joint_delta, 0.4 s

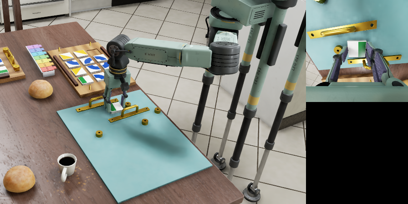R joints -51 107 96 115 76 78 -142, 670 -48 32, 0 0 -100, 99 -16 0, 49. Torso joints 574. Base. Camera 1369 1023 986, -51 -63 -59, -82 57 11

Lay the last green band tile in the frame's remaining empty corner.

R496524461494462527527494 B500500500
